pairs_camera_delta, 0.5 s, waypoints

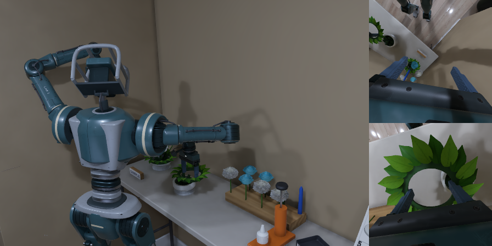R 29 257 1936, 5 94 34, -62 -24 75, 88. L -438 -174 1957, 5 94 33, -92 -8 38, 110. Base. Camera 1037, -5 -94 -33

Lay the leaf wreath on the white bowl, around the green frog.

R: position x=-35 y=-38 z=+83 rotation rx=-0.2 ry=-0.8 rz=-0.3 grip=+9 | L: position x=+0 y=+0 z=+0 | base forward=+0 left=+0 turn_left=+0.0
